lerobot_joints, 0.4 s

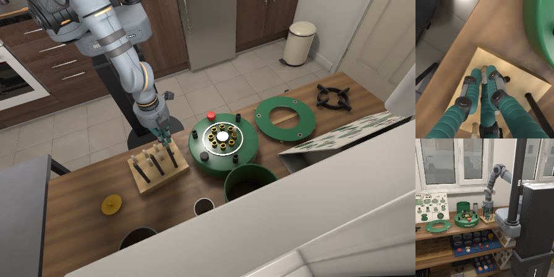R joints 31 -58 57 105 -6 22 34, 524 87 64, 0 0 -100, 20 98 0, 11. Torso joints 822. Base. Camera 1011 122 687, -56 15 -82, 38 92 -9
{"j1.pos": 30.6, "j2.pos": -57.7, "j3.pos": 56.5, "j4.pos": 104.5, "j5.pos": -6.2, "j6.pos": 21.7, "j7.pos": 33.8, "grip.pos": 9, "t1.pos": 821.7, "forward.pos": 0.0, "left.pos": 0.0, "turn_left.pos": 0.0}

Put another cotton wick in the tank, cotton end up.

{"j1.pos": 30.0, "j2.pos": -57.4, "j3.pos": 50.8, "j4.pos": 106.3, "j5.pos": -7.3, "j6.pos": 26.3, "j7.pos": 32.8, "grip.pos": 6, "t1.pos": 821.8, "forward.pos": 0.0, "left.pos": -0.1, "turn_left.pos": 0.0}
